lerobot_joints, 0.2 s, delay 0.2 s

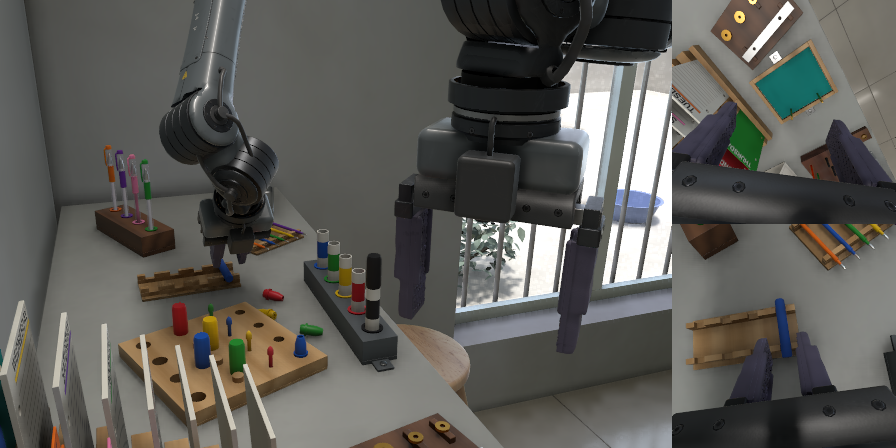R joints 0 46 -50 71 -65 -58 53, 100 -478 58, -42 -45 -79, -74 68 0, 28. L joints 15 -9 -29 77 -6 -95 36, 463 -13 239, 0 0 -100, 0 100 0, 94. Torso joints 699. Base. Camera 860 63 442, -85 -40 -34, -43 90 1
{"right_j1.pos": -0.4, "right_j2.pos": 45.9, "right_j3.pos": -50.1, "right_j4.pos": 70.7, "right_j5.pos": -64.9, "right_j6.pos": -58.2, "right_j7.pos": 52.7, "right_grip.pos": 29, "left_j1.pos": 15.3, "left_j2.pos": -9.3, "left_j3.pos": -28.9, "left_j4.pos": 76.9, "left_j5.pos": -5.8, "left_j6.pos": -94.8, "left_j7.pos": 36.0, "left_grip.pos": 100, "t1.pos": 698.8, "forward.pos": 0.0, "left.pos": 0.0, "turn_left.pos": 0.0}

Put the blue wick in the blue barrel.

{"right_j1.pos": 1.1, "right_j2.pos": 43.5, "right_j3.pos": -52.4, "right_j4.pos": 65.0, "right_j5.pos": -59.1, "right_j6.pos": -56.7, "right_j7.pos": 47.6, "right_grip.pos": 29, "left_j1.pos": 15.4, "left_j2.pos": -9.3, "left_j3.pos": -28.9, "left_j4.pos": 76.9, "left_j5.pos": -5.8, "left_j6.pos": -94.8, "left_j7.pos": 36.0, "left_grip.pos": 100, "t1.pos": 698.8, "forward.pos": 0.2, "left.pos": 0.1, "turn_left.pos": 0.0}
